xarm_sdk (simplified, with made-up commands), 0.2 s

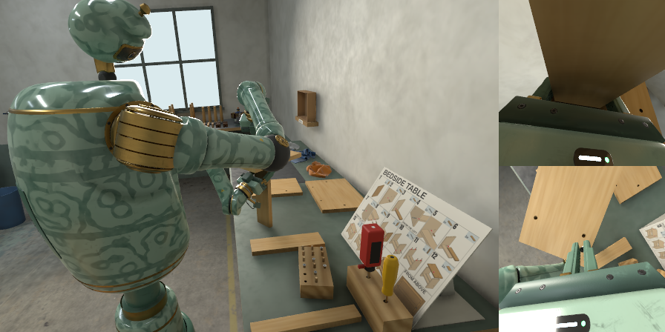R 516 80 1182, 33 25 -91, 61 -79 1, 8. L 560 115 1069, 88 9 47, -9 100 -1, 76. Base. Camera -90 -726 1443, 53 78 -32, 81 -58 -7
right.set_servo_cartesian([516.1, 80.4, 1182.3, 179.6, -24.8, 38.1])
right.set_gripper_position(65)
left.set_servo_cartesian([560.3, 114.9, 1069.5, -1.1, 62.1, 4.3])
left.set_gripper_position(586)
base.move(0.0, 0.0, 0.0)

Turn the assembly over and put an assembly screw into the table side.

right.set_servo_cartesian([523.2, 84.6, 1178.3, 179.6, -24.8, 38.0])
right.set_gripper_position(0)
left.set_servo_cartesian([559.7, 115.5, 1069.1, 0.0, 61.8, 5.3])
left.set_gripper_position(506)
base.move(0.0, -0.1, 0.0)
